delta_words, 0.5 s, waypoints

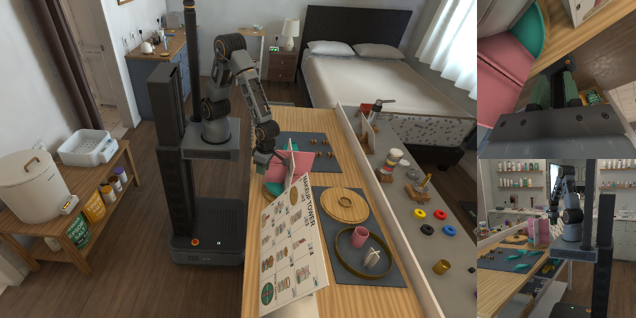R 126 704 790, 0 100 -1, -50 0 -87, 26. Base. Camera 900, 2 64 77, 100 -3 0

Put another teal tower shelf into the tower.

R left 3 up 20 away 118 ccw 32 B500500500
